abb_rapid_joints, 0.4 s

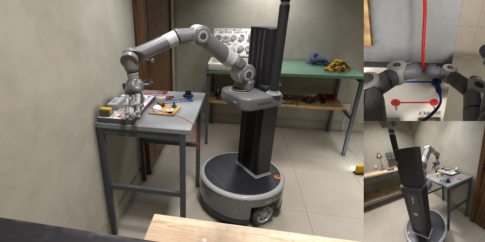R joints 0 46 -4 64 -17 89 -86, 730 11 862, -7 12 -99, 59 81 5, 3, tips 0 -16 159, 30 95 176, 0 11 161, -30 95 176. Torso joints 607. Base. Camera 1102 1380 1396, -38 -84 -39, -91 42 -1
MoveAbsJ [-0.3,46.2,-3.7,63.6,-16.6,88.9,-85.5], vmax, fine, tool0;
g_MoveTo 3.1;
Set_thumb [0.0,-15.6,159.4];
Set_index [30.3,94.6,175.9];
Set_middle [0.0,10.9,161.1];
Set_ring [-30.3,94.9,176.3];
Set_torso [606.9];
Set_base [0.0,0.0,0.0];

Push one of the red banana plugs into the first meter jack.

MoveAbsJ [-4.2,39.9,-6.2,74.4,-15.3,70.1,-75.5], vmax, fine, tool0;
g_MoveTo 0.4;
Set_thumb [0.0,-3.6,151.4];
Set_index [30.3,92.9,177.2];
Set_middle [0.0,-7.1,150.1];
Set_ring [-30.3,92.9,177.5];
